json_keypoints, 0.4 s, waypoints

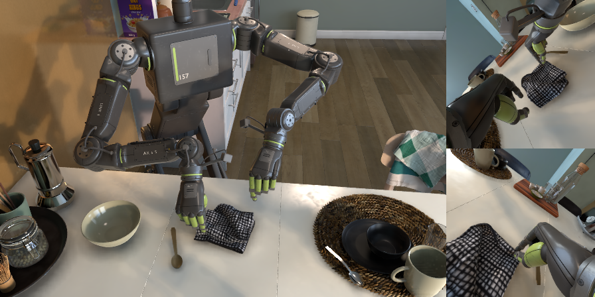R 511 -183 48, 13 7 -99, 84 -54 7, 0, tips 15 38 124, 17 52 126, 6 45 62, -10 43 56, -22 42 51. L 506 -4 93, 9 -12 -99, -60 78 -15, 14, tips 15 -27 124, 15 -67 125, 7 -44 74, -10 -40 66, -21 -39 60. Camera 1182 -426 814, -74 35 -58, 45 89 -4
{"right": {"points": [495.5, -191.6, 166.5, 502.8, -177.4, 47.1, 519.6, -188.2, 48.6], "thumb": [14.6, 38.0, 124.3], "index": [16.6, 51.9, 125.8], "middle": [6.3, 45.2, 62.4], "ring": [-10.5, 43.2, 55.6], "little": [-22.0, 41.9, 50.9]}, "left": {"points": [496.1, 10.3, 211.8, 496.2, 9.2, 90.6, 516.6, -17.2, 95.6], "thumb": [15.2, -26.8, 124.3], "index": [15.4, -67.0, 125.2], "middle": [6.5, -44.0, 74.4], "ring": [-9.6, -40.2, 65.7], "little": [-21.3, -38.9, 59.7]}}

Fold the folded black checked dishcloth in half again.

{"right": {"points": [526.7, -207.8, 159.5, 505.7, -181.2, 43.9, 522.6, -191.2, 40.3], "thumb": [20.4, 75.0, 104.3], "index": [24.7, 14.3, 102.8], "middle": [6.4, 44.6, 62.6], "ring": [-10.7, 43.6, 55.4], "little": [-21.3, 41.0, 51.2]}, "left": {"points": [496.1, 10.2, 211.7, 496.3, 9.1, 90.5, 516.6, -17.3, 95.4], "thumb": [15.1, -27.1, 124.2], "index": [15.3, -66.7, 125.1], "middle": [6.5, -44.1, 74.6], "ring": [-9.7, -40.1, 64.9], "little": [-20.9, -38.8, 59.2]}}
